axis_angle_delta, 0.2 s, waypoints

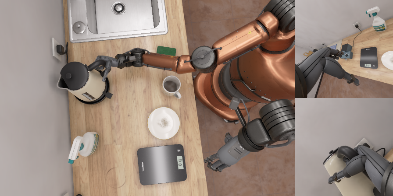R 621 -616 184, 96 10 26, 6 -98 17, 27, tips 13 -11 103, 14 27 65, 5 31 57, -8 29 52. L 579 -105 430, 0 0 -100, -100 0 0, 81, tips 13 10 103, 18 -89 104, 3 -89 105, -11 -90 102. Camera 667 -303 1086, -11 -8 -99, -63 78 1

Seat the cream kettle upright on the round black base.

right position: -0.3 0.1 -0.9; rotation: 0.52 0.85 0.00 2.7; gripper: 2.7; thumb: 0.0 0.1 0.0; index: 0.0 0.0 -0.1; middle: 0.0 0.1 -0.3; ring: -0.1 0.3 -0.4
left position: 0.0 0.0 0.0; rotation: -0.40 -0.42 -0.81 0.1
